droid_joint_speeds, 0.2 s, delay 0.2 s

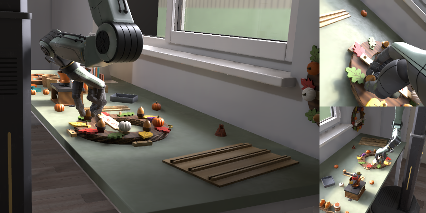R joints -105 -38 129 -37 -98 97, 171 144 56, 0 0 -100, 100 8 0, 14, tips 20 39 148, 31 71 150, 9 72 150, -14 52 68. Torso joints 704. Base. Camera -261 -1231 380, 45 87 -20, 89 -45 5

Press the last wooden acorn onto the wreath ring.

[-0.03, 0.00, -0.02, 0.00, 0.00, 0.04, 1.00, 0.000, 0.000, 0.000, 0.000, 0.000, 0.000, 0.000, 0.000, 0.000, 0.000, 0.000, 0.000, -0.002, 0.000, 0.000, 0.00]
